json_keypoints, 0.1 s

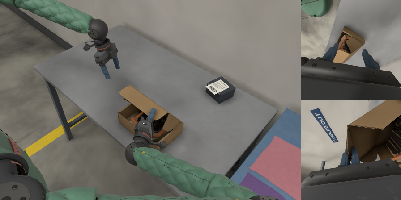R 666 -57 234, 90 44 5, 6 0 -100, 7. L 679 220 293, 6 -25 -97, 95 30 -1, 73. Base. Camera 139 -551 1052, 50 49 -72, 70 -71 1
{"right": {"points": [558.6, -110.0, 228.1, 665.3, -56.9, 247.4, 666.8, -57.0, 220.8]}, "left": {"points": [671.4, 249.9, 409.0, 723.6, 234.4, 292.3, 634.5, 206.4, 293.6]}, "base": [0.0, 0.0, 0.000]}

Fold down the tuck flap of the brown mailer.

{"right": {"points": [560.8, -110.5, 214.8, 665.4, -57.3, 243.5, 669.3, -57.4, 216.2]}, "left": {"points": [692.1, 234.8, 417.3, 736.5, 222.6, 296.0, 640.5, 201.9, 302.9]}, "base": [-0.2, 0.0, 0.000]}
